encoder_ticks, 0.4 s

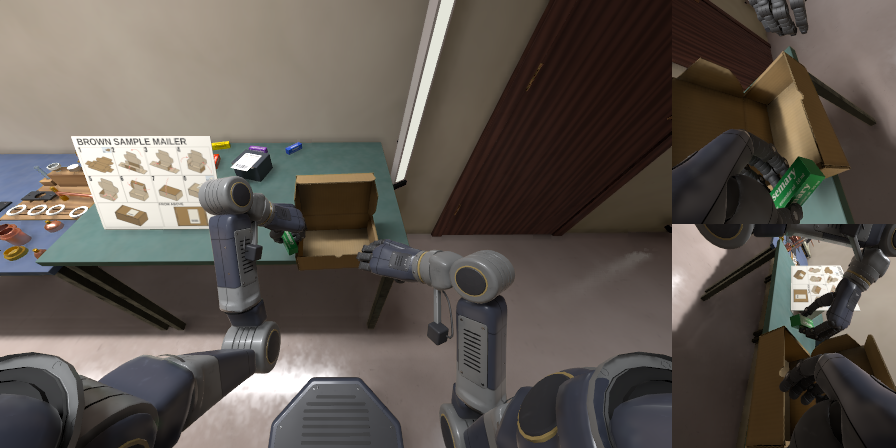R joints 47 8 -47 133 39 -95 -58, 383 -107 901, 43 -1 -90, 30 95 13, 62, tips 15 8 125, 21 86 125, 4 85 125, -13 86 122, -27 88 109. L joints -15 33 15 106 15 -113 -67, 482 130 897, 22 22 -95, -34 93 14, 22, tips 15 -28 124, 21 -66 126, 4 -64 125, -13 -61 122, -28 -62 109. Torso joints 522. Base. Head 0 49. Camera 111 0 1381, 66 0 -75, 0 -100 0
2585,2136,1509,3564,2487,963,1386,62,15,8,125,21,86,125,4,85,125,-13,86,122,-27,88,109,1878,2424,2221,3250,2222,763,1283,22,15,-28,124,21,-66,126,4,-64,125,-13,-61,122,-28,-62,109,522,0,0,2048,2048,2602

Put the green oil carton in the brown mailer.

2585,2136,1509,3564,2487,963,1386,62,15,8,124,21,86,125,4,85,126,-13,85,122,-27,88,109,1837,2465,2169,3145,2274,773,1215,7,15,-39,121,21,-61,124,4,-61,124,-13,-59,121,-28,-62,109,522,0,0,2048,2046,2602
